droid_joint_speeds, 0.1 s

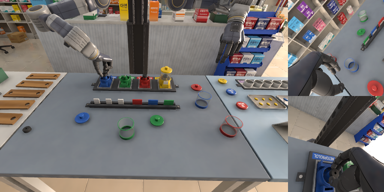R joints 46 76 -97 90 110 -96 -109, 356 -172 77, 0 -1 -100, -90 44 0, 18, tips 15 31 124, 24 63 125, 6 65 125, -10 40 61, -21 39 56. L joints 95 87 -82 107 96 -62 -10, 425 373 202, 0 0 -100, -93 36 0, 29, tips 15 -25 125, 23 -69 126, 6 -69 125, -10 -40 66, -21 -39 60. Torso joints 566. Base. Camera 982 36 445, -77 1 -64, 0 100 2

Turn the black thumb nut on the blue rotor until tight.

[0.69, -0.16, -0.01, 0.39, -0.06, 0.74, 1.24, 0.98, 0.000, 0.000, 0.000, 0.000, 0.000, 0.000, 0.000, -0.009, 0.000, 0.001, 0.000, -0.017, 0.000, 0.000, 0.000, -0.01, 0.00, 0.00, -0.01, 0.00, 0.00, -0.01, 0.70, 0.000, 0.000, 0.000, 0.000, 0.000, 0.000, 0.000, 0.000, 0.000, 0.000, 0.000, 0.000, 0.000, 0.000, 0.000, -0.001, 0.000, 0.000, 0.00]
